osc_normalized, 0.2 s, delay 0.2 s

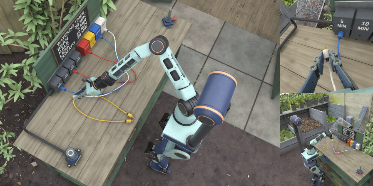R 670 174 117, 60 38 -71, 54 -84 0, 18. Base. Camera 65 707 1777, 15 -40 -90, -89 -46 6

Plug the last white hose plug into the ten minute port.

[0.130, -0.159, -0.067, 0.008, -0.011, -0.318, 0.99, 0.000, 0.000, 0.000]
